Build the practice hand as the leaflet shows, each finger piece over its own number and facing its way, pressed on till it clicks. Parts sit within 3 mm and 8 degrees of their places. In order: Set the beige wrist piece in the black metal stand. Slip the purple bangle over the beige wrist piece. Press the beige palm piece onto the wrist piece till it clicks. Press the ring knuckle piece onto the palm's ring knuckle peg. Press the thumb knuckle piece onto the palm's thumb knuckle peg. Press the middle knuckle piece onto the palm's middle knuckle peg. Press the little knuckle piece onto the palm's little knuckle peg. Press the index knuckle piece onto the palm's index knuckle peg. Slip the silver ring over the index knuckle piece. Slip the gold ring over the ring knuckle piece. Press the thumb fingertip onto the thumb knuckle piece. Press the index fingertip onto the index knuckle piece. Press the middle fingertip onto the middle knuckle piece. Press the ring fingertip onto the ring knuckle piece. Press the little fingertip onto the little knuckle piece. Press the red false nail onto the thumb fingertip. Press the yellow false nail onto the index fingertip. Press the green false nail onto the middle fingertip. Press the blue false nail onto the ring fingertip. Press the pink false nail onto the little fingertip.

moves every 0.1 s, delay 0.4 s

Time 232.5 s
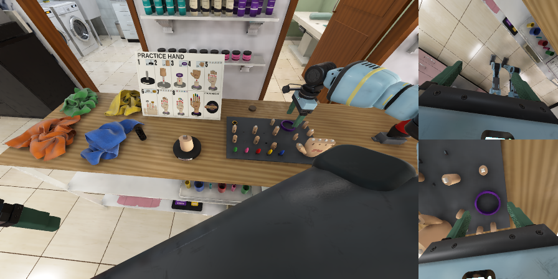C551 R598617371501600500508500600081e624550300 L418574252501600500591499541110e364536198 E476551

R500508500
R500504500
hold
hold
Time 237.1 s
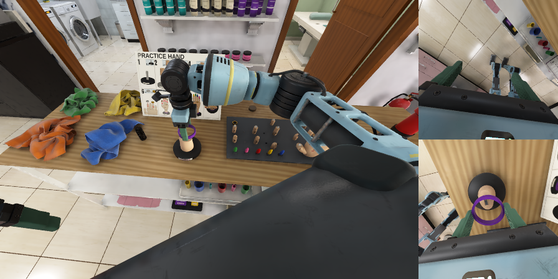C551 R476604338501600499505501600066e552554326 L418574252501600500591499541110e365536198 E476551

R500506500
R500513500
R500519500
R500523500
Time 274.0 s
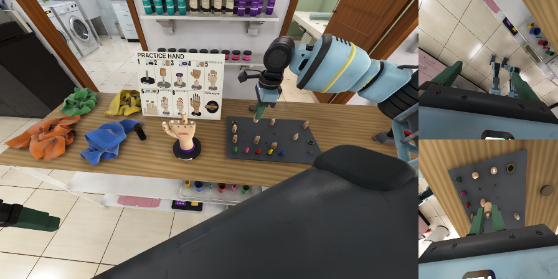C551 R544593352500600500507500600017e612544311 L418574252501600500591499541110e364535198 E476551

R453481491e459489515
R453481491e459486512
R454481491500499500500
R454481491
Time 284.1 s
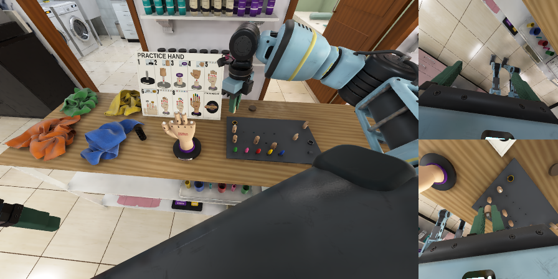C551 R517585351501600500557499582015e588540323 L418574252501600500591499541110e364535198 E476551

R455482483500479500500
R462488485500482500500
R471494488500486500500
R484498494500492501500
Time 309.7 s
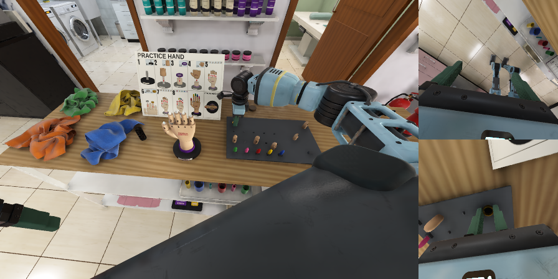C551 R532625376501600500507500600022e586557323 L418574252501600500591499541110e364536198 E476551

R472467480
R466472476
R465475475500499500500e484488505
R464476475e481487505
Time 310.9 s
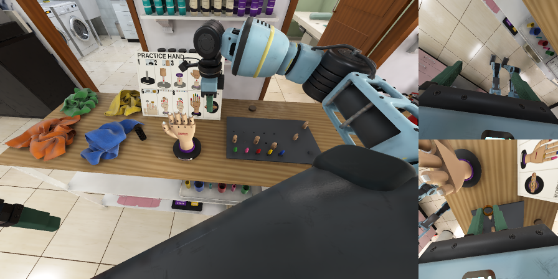C551 R496584351501600499506500600022e568540327 L418574252501600500591499541110e364536198 E476551

R477492484
R488497492
R497499498
hold
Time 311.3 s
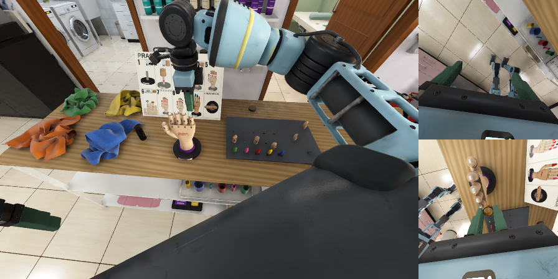C551 R481575341501600500505500600022e555535327 L418574252501600500591499541110e365536198 E476551

hold
R500506500
R500512500
R500513500
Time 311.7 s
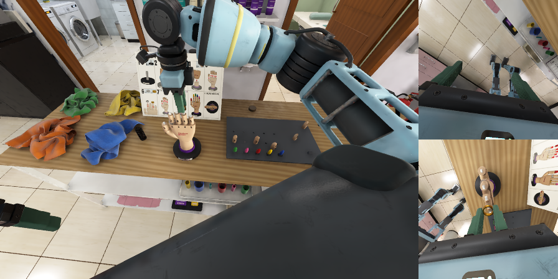C551 R478574338501600499505501600022e552534327 L418574252501600500591499541110e364536198 E476551

R500512500
R500514500
R500516500
R500519500
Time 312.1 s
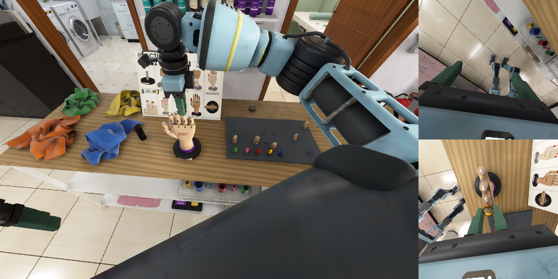C551 R478578338501600499505501600022e553536327 L418574252501600500591499541110e364536198 E476551

R500520500e500506501
R500515500
R500509500
hold
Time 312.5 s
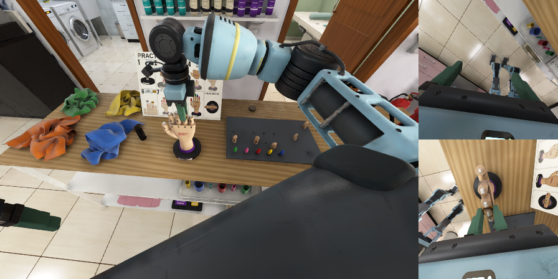C551 R478585338501600499505501600022e553540327 L418574252501600500591499541110e364536198 E476551

hold
hold
R500501500500499499510
R500501500500499499509
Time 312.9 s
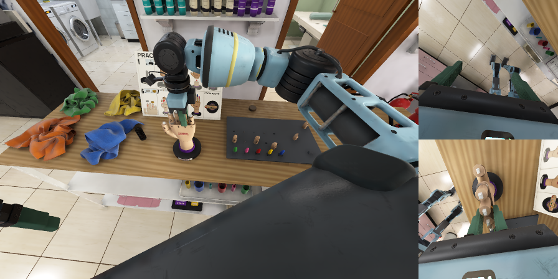C551 R478589338501600500505500600022e554541327 L418574252501600500591499541110e364535198 E476551

R500500500500500500500
R500500500
R500492500
R500477500
R505466500
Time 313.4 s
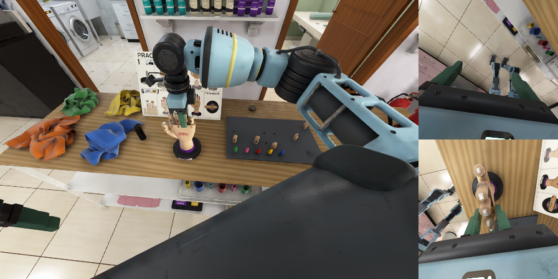C551 R478590338501600500504500600031e553541327 L418574252501600500591499541110e364535198 E476551

R515464499500498500500
R528478500500495500500
R540500500500493500500e538502501
R546516501500492500500e547509499
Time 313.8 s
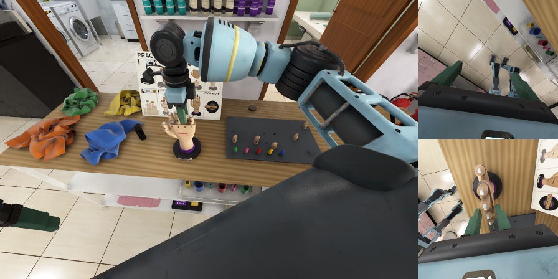C551 R479581338501600500504500600031e554537327 L418574252501600500591499541110e365535198 E476551

R546521501499492500500e548511496
R546521500499492500500
R546521499500492500500
R546521500500492500500
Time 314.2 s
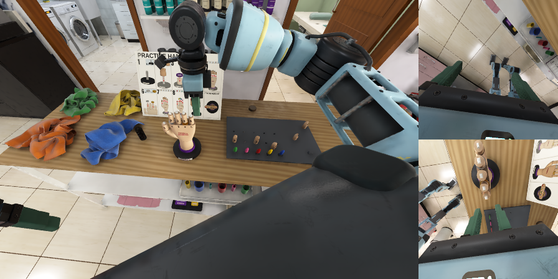C551 R495579338501600500495500600031e569537327 L418574252501600500591499541110e364536198 E476551

R546521500500492500500
R546521500500492500500
R545520500500492499500
R545520500499493499500
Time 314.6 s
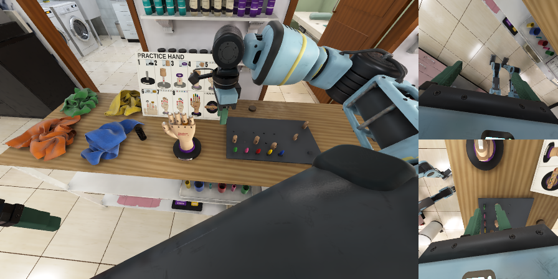C551 R515588338500600500482500598031e590543323 L418574252501600500591499541110e364536198 E476551

R546521500499493500500e539501474
R546521500500492500500
R546520500500492500500
R546520500500492500500
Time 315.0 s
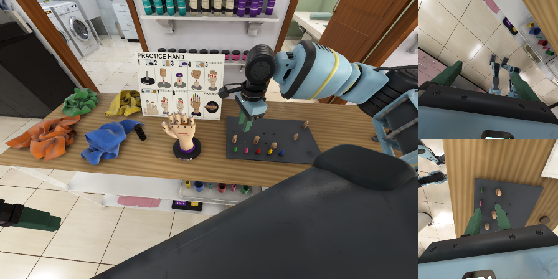C551 R536597338501600500470501596031e608547314 L418574252501600500591499541110e364536198 E476551

R545520500500492500500
R539521500500493500500
R530522500500495500500
R518517501
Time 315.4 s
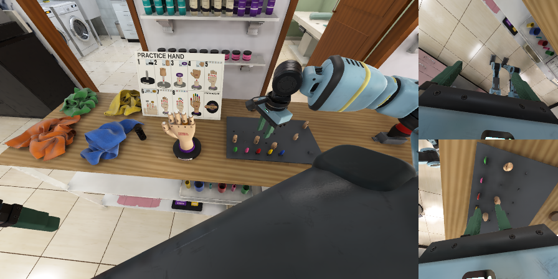C551 R557606338501600500459501591031e624547301 L418574252501600500591499541110e364535198 E476551

R507508501501499500500
R501502500
hold
hold
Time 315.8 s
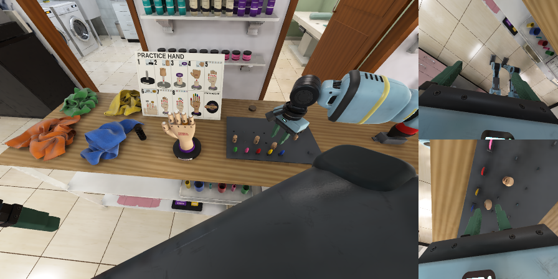C551 R570615338500600499452501588031e630547292 L418574252501600500591499541110e364535198 E476551

hold
R500508500
R500516500500501500500
R500520500
R500519500
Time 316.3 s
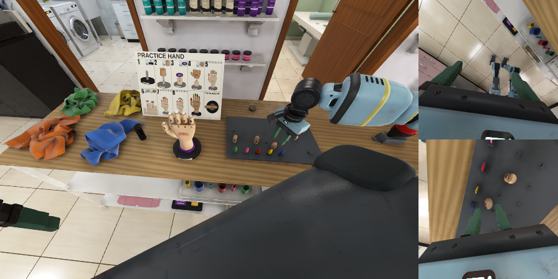C551 R571615338501600500451500587031e631547292 L418574252501600500591499541110e364535198 E476551

R500514500
R500509500
hold
hold
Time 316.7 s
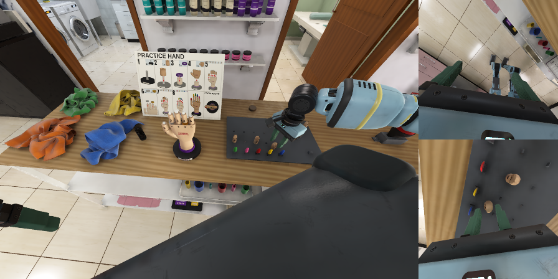C551 R571622338501600500452500588031e630548293 L418574252501600500591499541110e364535198 E476551

R500500500500500500469
hold
hold
hold
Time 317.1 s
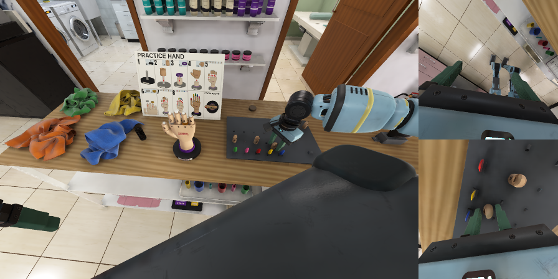C551 R571625338501600500452500588031e629549293 L418574252501600500591499541110e364535198 E476551

hold
hold
R499485500
R497469500
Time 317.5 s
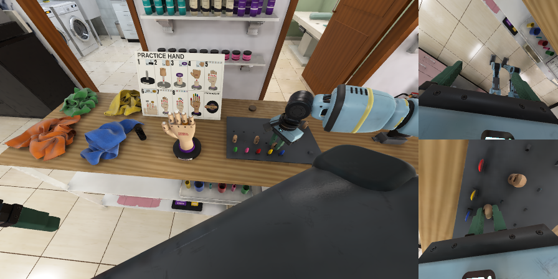C551 R571625338501600500452500588020e629549293 L418574252501600500591499541110e364535198 E476551

R488461500500502500500
R477461500499503500500
R465468501499505499500e481496524
R457476501500506499500
R454479501500506500500
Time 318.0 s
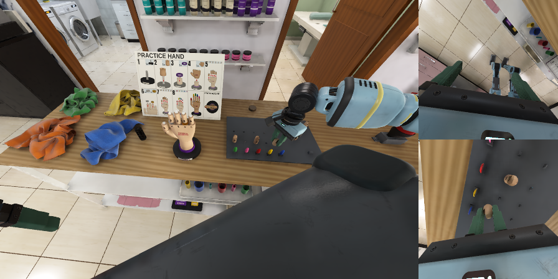C551 R568614338500600500453500588020e630547293 L418574252501600500591499541110e364535198 E476551

R453480500500507500500
R453479500500507500500
R453479500500506500500
R454480501500506501500e462492524
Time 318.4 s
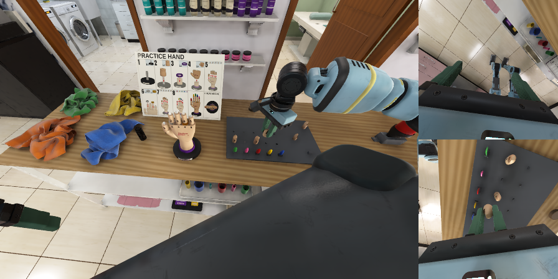C551 R550603339501600500461501592020e619547305 L418574252501600500591499541110e364536198 E476551

R454480501500506501500e460490522
R454479500500506500500e457490520
R454479500500507500500
R453479501500507500500
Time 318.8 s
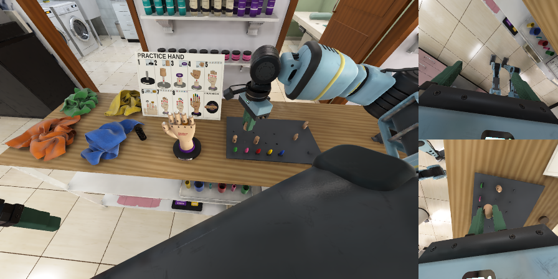C551 R529593339501600500470500596020e603545317 L418574252501600500591499541110e364536198 E476551

R454480501500506500500
R454479500501506500500
R453480500501507501500
R453480500500507501500e455483501
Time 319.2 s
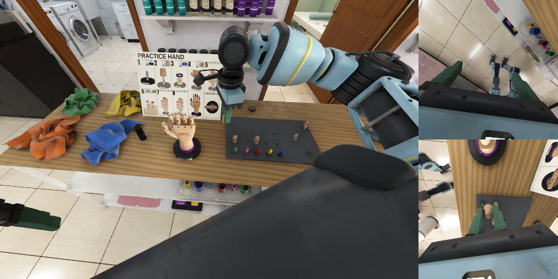C551 R509584339501600499480501598020e583541325 L418574252501600500591499541110e364536198 E476551

R454480500500506500500e453483498
R454479501501506500500e450485495
R454481501500506500500e452487491
R454485500500507501500
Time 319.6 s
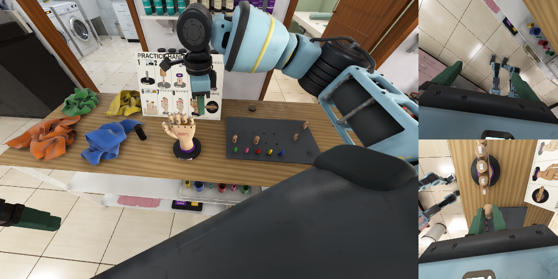C551 R488575339501600499491501600020e562535327 L418574252501600500591499541110e364536198 E476551

R457495500501507501500
R471511501501504500500
R487522501
R497518501
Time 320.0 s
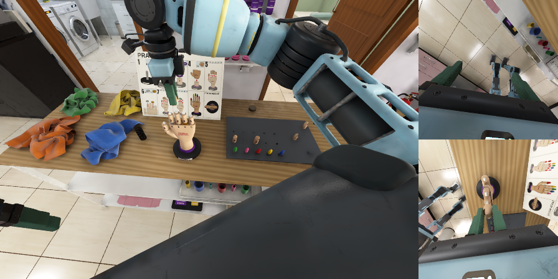C551 R467567339501600499501501600020e540529323 L418574252501600500591499541110e364536198 E476551

R500507501
hold
hold
R500511500
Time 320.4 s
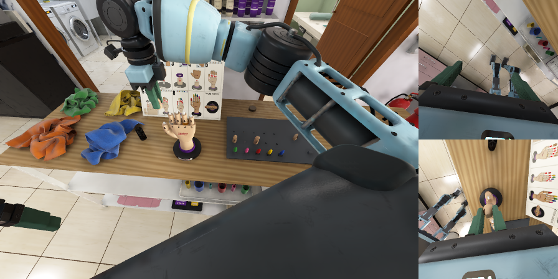C551 R459573339502600500504500600020e532531321 L418574252501600500591499541110e365536198 E476551

R500523500
R500530500e503514503
R500530500e502513503
R500522499e501510502
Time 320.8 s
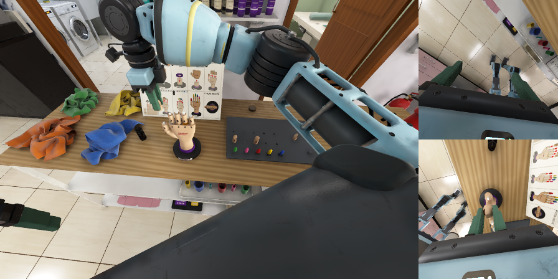C551 R459574340501600500504500600020e532532321 L418574252501600500591499541110e364536198 E476551

R500511500
R500508500
R500509500
R500509499
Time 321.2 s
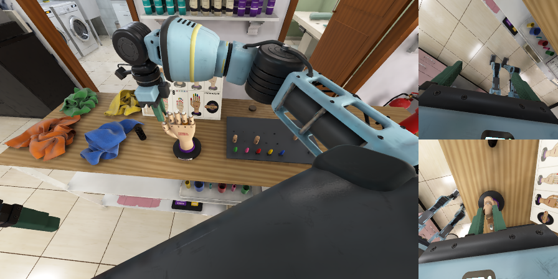C551 R459587339501600500504500600020e533538322 L418574252501600500591499541110e364535198 E476551

R500511499
hold
hold
R500502499
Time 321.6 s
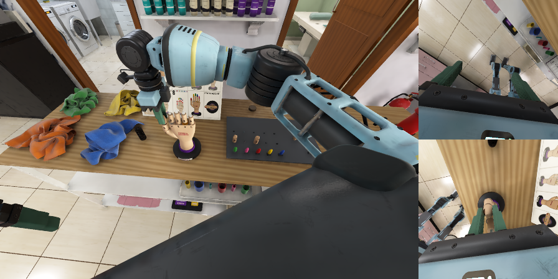C551 R459589339501600500504500600020e534540323 L418574252501600500591499541110e364535198 E476551

R500498500
hold
R500498499
hold
hold
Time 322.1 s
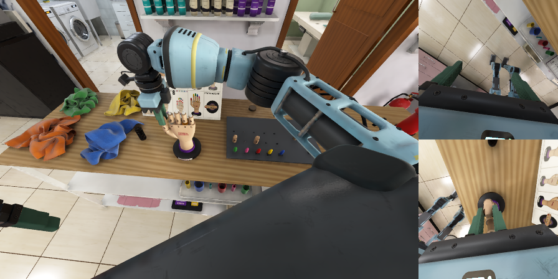C551 R459589339501600500504500600020e534540322 L418574252501600500591499541110e364535198 E476551

R500498499500501500510
R500498499500501500508
hold
hold
R500491501
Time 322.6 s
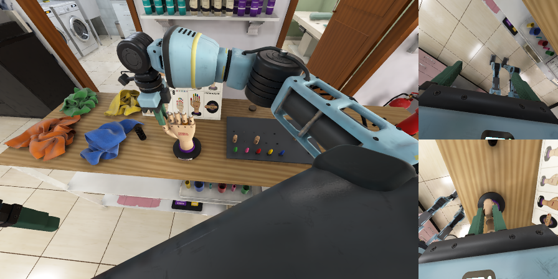C551 R459589339501600500504500600021e534540322 L418574252501600500591499541110e365535198 E476551

R500475500
R505462501500499500500
R513458502500497500500
R527470505500495500500e522483506
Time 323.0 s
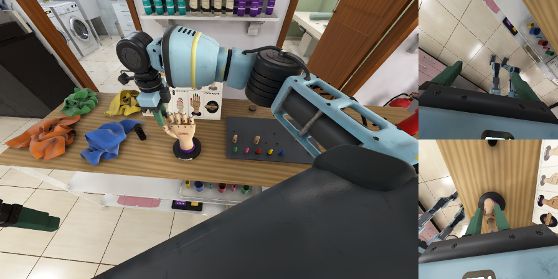C551 R459589339501600500505500600028e533539322 L418574252501600500591499541110e364535198 E476551

R541492508500492500500e541494510
R550508510499491500500
R552513510499491500500
R551516509499491499500
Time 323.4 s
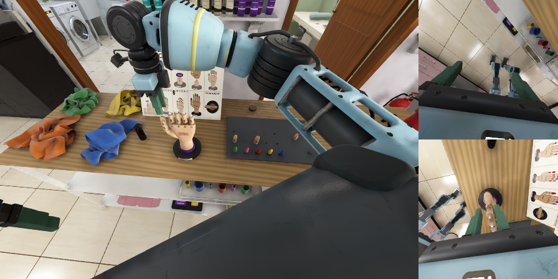C551 R463572340501600500502500600028e539531323 L418574252501600500591499541110e365535198 E476551

R551513509500490499500
R551514510500491500500
R551514510500491500500e548507495
R551514509499491500500e546505492
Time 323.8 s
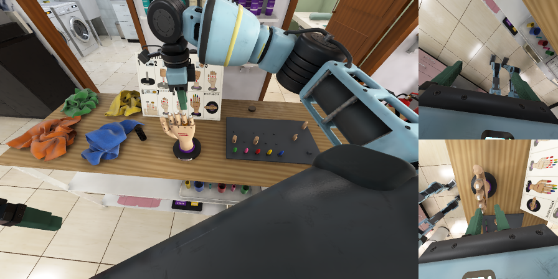C551 R485577344501600500488500599028e560536327 L418575252501600500591499541110e364536198 E476551

R550513509499491500500
R551513510500491500500
R551514510500491500500
R551514509500491499500
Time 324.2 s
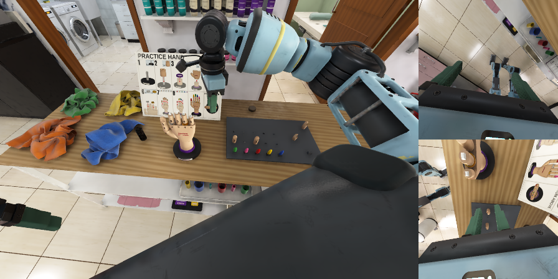C551 R507582348501600500474500597028e582540325 L418574252501600500591499541110e364536198 E476551

R550513509500491499500
R550513510500491500500e535501479
R551514510500491500500
R551513509500491500500
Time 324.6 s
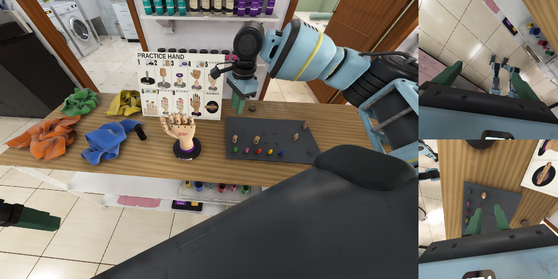C551 R530588353501600500461500592028e601543318 L418574252501600500591499541110e364536198 E476551

R550513509500491500500
R551514510500491500500
R551514510500491500500
R551513510500490500500
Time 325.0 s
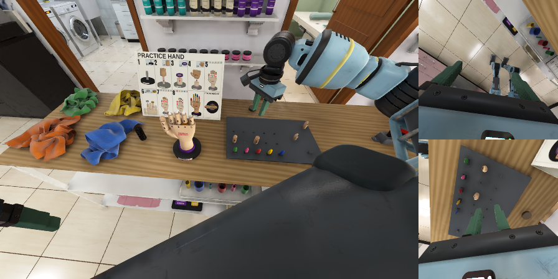C551 R553594357501600500448501585028e615544309 L418574252501600500591499541110e364536198 E476551

R550513510500490500500
R550514509500491499500
R551514509500491499500
R551513510500491500500
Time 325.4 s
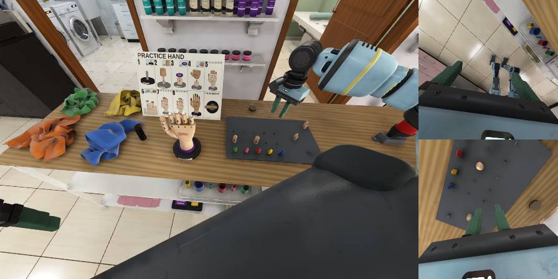C551 R576600361501600499436501577028e624546300 L418574252501600500591499541110e364536198 E476551

R550513510501491500500
R545515508501492500500
R535518507500494500500
R521515505500496499500
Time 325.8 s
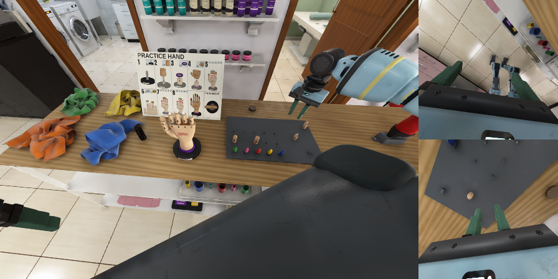C551 R599606365501600499426502567028e629546295 L418574252501600500591499541110e364536198 E476551

R508508502
hold
hold
hold
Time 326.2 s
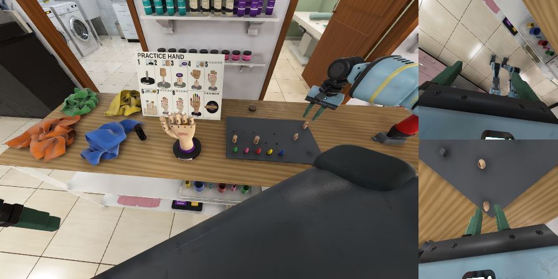C551 R617613368501600499419502559028e629547294 L418574252501600500591499541110e364536198 E476551

hold
R500508500
R500517500
R500523500e498500502
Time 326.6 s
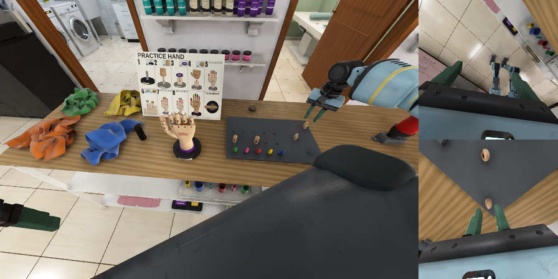C551 R618614369502600499419502558028e629547294 L418574252501600500591499541110e364536198 E476551

R500523500
R500516500
R500510499
hold
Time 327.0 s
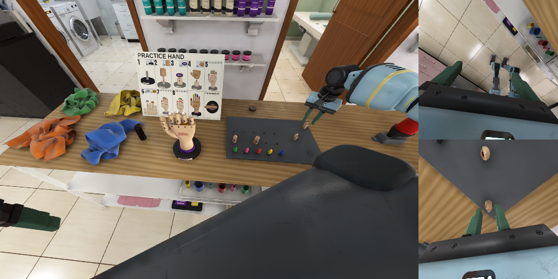C551 R618620368502600499419502558028e628548295 L418574252501600500591499541110e364536198 E476551

R500501500
R500500500500500500472
hold
hold
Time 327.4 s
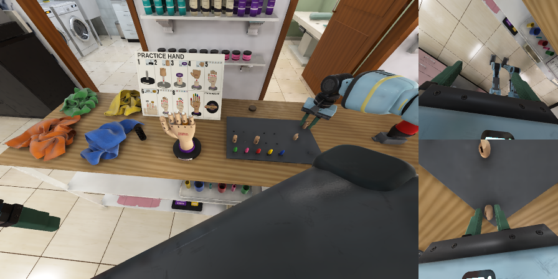C551 R618625368502600499419502558028e628549296 L418574252501600500591499541110e364535198 E476551

hold
hold
hold
R500483500
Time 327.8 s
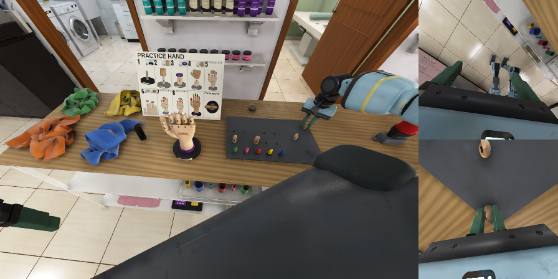C551 R618625368502600499419502558017e628549296 L418574252501600500591499541110e364535198 E476551

R498466499
R488458497500502500500
R476460494499505500500
R463470492499507500500
R453481491499509500500
R449485490500510500500
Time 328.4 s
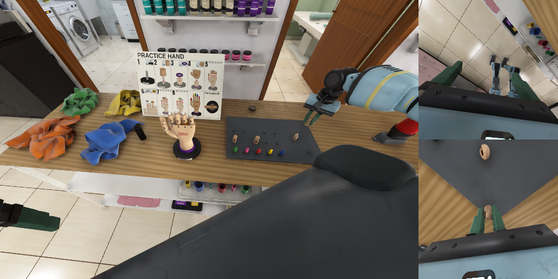C551 R617616368502600499419502558017e629546293 L418574252501600500591499541110e364535198 E476551

R448486490500510500500
R449487489499510500500
R448487490499509501500
R448486490500509501500e484495518
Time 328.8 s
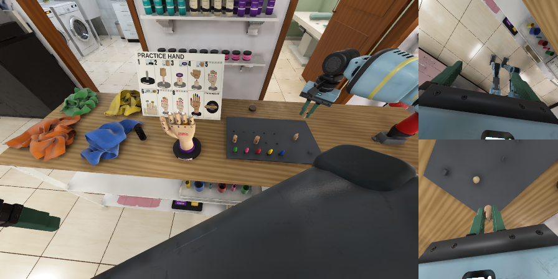C551 R599603365502600499426502568017e628545295 L418574252501600500591499541110e364536198 E476551

R449486490500510500500
R449486490500510500500
R449487490500510500500
R449486490500510500500
